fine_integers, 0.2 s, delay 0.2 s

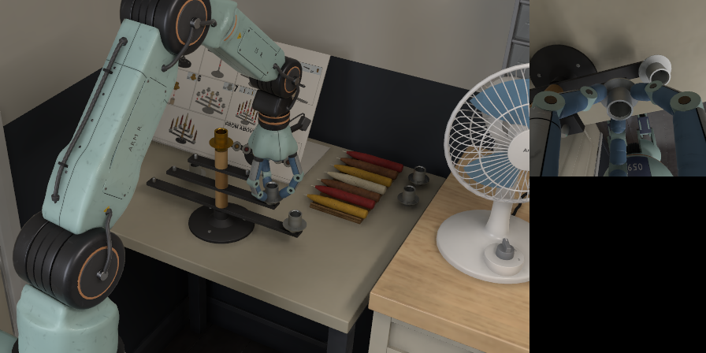R 475 -57 125, -1 0 -100, -70 -71 1, 31, tips 0 -22 146, 21 12 145, -20 12 146. Base. Camera -716 -675 1039, 74 39 -55, 48 -88 2
47507,-5738,12508,29024,-11875,-152,3054,0,-2212,14558,2080,1248,14539,-2007,1210,14568,0,0,0

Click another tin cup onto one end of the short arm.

47493,-5732,13607,29019,-11879,-157,4275,0,-2912,14658,2580,1448,14639,-2507,1510,14668,-2,-1,0
